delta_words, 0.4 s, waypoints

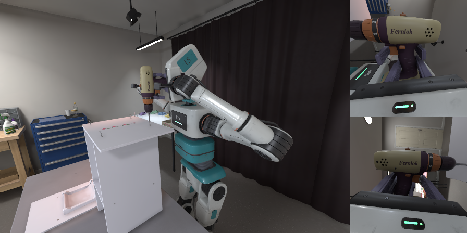R -68 9 672, 42 0 -91, 9 100 4, 90. L -54 -12 726, -36 -9 93, -11 -98 -14, 47. Base. Camera 703, -1 22 98, 100 3 0

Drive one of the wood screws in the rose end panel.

R right 1 away 7 tipaway 0 L right 1 up 1 away 8 tipaway 0 close 10
